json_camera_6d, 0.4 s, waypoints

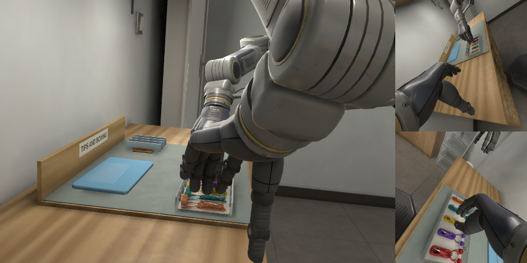R 38 85 816, -8 98 20, -19 19 -96, 17, tips 15 31 125, 24 62 125, 7 62 125, -10 40 66, -21 39 59. L 40 90 411, -14 91 39, 28 41 -87, 96, tips 15 12 123, 21 -106 124, 4 -106 125, -13 -107 122, -28 -104 102. Base. Camera 313, 8 -98 -21
{"right": {"position": [0.038, 0.085, 0.816], "rotation": [0.979, 0.114, -0.168, -0.187, 0.187, -0.964], "gripper": 0.017, "thumb": [0.015, 0.031, 0.125], "index": [0.024, 0.062, 0.125], "middle": [0.007, 0.062, 0.125], "ring": [-0.010, 0.040, 0.066], "little": [-0.021, 0.039, 0.059]}, "left": {"position": [0.040, 0.090, 0.411], "rotation": [0.950, 0.008, 0.312, 0.281, 0.412, -0.867], "gripper": 0.096, "thumb": [0.015, 0.012, 0.123], "index": [0.021, -0.106, 0.124], "middle": [0.004, -0.106, 0.125], "ring": [-0.013, -0.107, 0.122], "little": [-0.028, -0.104, 0.102]}, "base": [0.000, 0.000, 0.000]}

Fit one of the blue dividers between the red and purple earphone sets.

{"right": {"position": [0.038, 0.085, 0.817], "rotation": [0.981, 0.105, -0.161, -0.178, 0.178, -0.968], "gripper": 0.018, "thumb": [0.014, 0.031, 0.125], "index": [0.024, 0.062, 0.125], "middle": [0.006, 0.063, 0.125], "ring": [-0.010, 0.040, 0.066], "little": [-0.021, 0.040, 0.059]}, "left": {"position": [0.040, 0.089, 0.412], "rotation": [0.950, 0.009, 0.312, 0.281, 0.410, -0.868], "gripper": 0.096, "thumb": [0.015, 0.012, 0.123], "index": [0.021, -0.106, 0.124], "middle": [0.004, -0.106, 0.125], "ring": [-0.013, -0.107, 0.122], "little": [-0.028, -0.104, 0.102]}, "base": [0.000, -0.065, 0.001]}
